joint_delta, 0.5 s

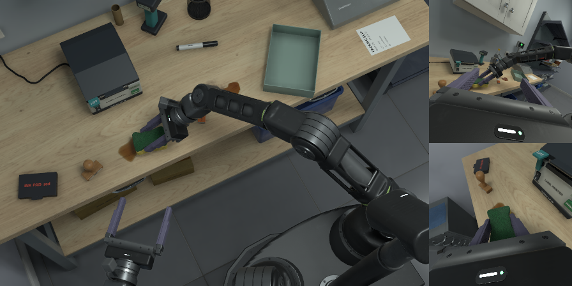R joints -41 62 -22 70 57 41 94, 605 251 49, 17 69 -71, 97 -25 -1, 50. L joints -28 -48 -74 128 31 60 72, 367 351 227, 74 -67 -7, -66 -74 9, 110. Torso joints 555. Camera -39 369 1577, 33 -17 -93, -48 -88 0

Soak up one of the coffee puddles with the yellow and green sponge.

R407571478469531348663499 L501500501501500499500500
